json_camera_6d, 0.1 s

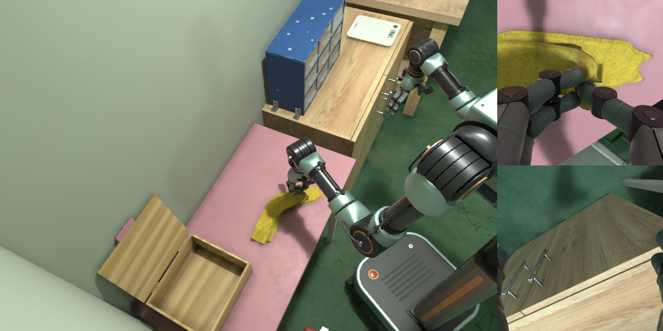R 590 -241 1409, 11 54 84, -83 51 -22, 126, tips 0 -75 146, 12 74 147, -12 74 147. L 184 83 1327, 11 54 84, 96 -27 5, 0, tips 0 6 143, 12 -6 145, -12 -6 145. Base. Camera 1246, -11 -54 -84
{"right": {"position": [0.590, -0.241, 1.409], "rotation": [0.543, 0.672, -0.504, -0.832, 0.511, -0.216], "gripper": 0.126, "thumb": [0.000, -0.075, 0.146], "index": [0.012, 0.074, 0.147], "middle": [-0.012, 0.074, 0.147]}, "left": {"position": [0.184, 0.083, 1.327], "rotation": [-0.252, -0.800, 0.545, 0.962, -0.270, 0.048], "gripper": 0.000, "thumb": [0.000, 0.006, 0.143], "index": [0.012, -0.006, 0.145], "middle": [-0.012, -0.006, 0.145]}, "base": [0.000, 0.000, 0.000]}

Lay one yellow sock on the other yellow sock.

{"right": {"position": [0.589, -0.241, 1.409], "rotation": [0.543, 0.672, -0.503, -0.832, 0.510, -0.216], "gripper": 0.126, "thumb": [0.000, -0.075, 0.146], "index": [0.012, 0.074, 0.147], "middle": [-0.012, 0.074, 0.147]}, "left": {"position": [0.204, 0.089, 1.348], "rotation": [-0.226, -0.806, 0.547, 0.968, -0.249, 0.033], "gripper": 0.000, "thumb": [0.000, 0.001, 0.141], "index": [0.012, -0.001, 0.143], "middle": [-0.012, -0.001, 0.143]}, "base": [0.000, 0.000, 0.000]}
